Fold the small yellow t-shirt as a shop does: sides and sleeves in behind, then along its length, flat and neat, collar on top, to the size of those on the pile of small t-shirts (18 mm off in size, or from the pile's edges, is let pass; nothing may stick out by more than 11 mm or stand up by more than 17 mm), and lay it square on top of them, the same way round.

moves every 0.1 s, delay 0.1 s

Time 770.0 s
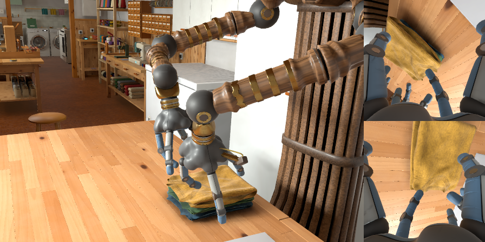C516 R503610533521596480476485404196t500358658i614500677m500620674r483500678e485528651 L519609496508590542528538412195t500641658i615500677m500379673r483500679e609503458

R500486504500493500500 L506485499499504501500
R500485504500494500500e497490497 L506485498498504501500
R499485504500494500500e497490497 L506485498498504502500
R499484504500493500500e497490497 L507484498499504502500
R500484505500493500500 L508484498499504502500
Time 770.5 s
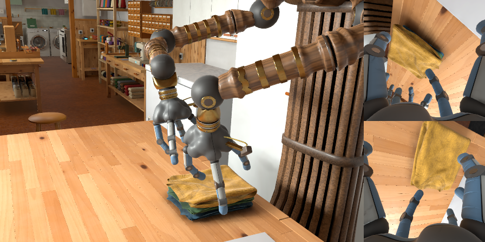C516 R502602534523596483488485402196t500358658i614500677m500620674r483500678e483522651 L523602494508592539520537409195t500641658i615500677m500379673r483500679e613497455

R500483505500493500500 L508483497499504502500
R499483505500494500500e499496497 L508483497499504501500e504489498
R499484505500494500500e498491498 L508485498499503501500e502489499
R500486505500495500500 L507486498499503501500
R500489505500496500500 L506488498
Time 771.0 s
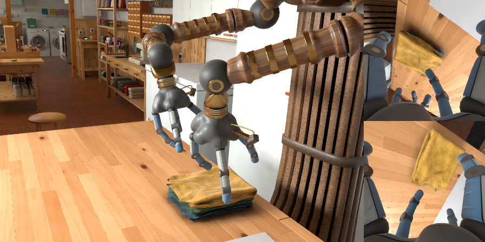C516 R501593537525596485500485401196t500358658i614500677m500620674r483500678e482517652 L526593492508593536512535407195t500641658i615500677m500379673r483500679e618490453

R500491504500497500500 L505490498500502501500
R500493502500498500500 L504493499
R500496502500499500500 L503496501499501500500
hold
L500499501500500500500
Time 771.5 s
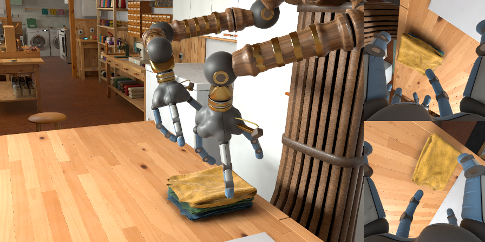C516 R501590538525596486503485401196t500358658i614500677m500620674r483500678e482516652 L528590491508593535510534407195t500641658i615500677m500379673r483500679e620488453

L500500501
hold
hold
hold
Li496500501r494500500
Li485500505
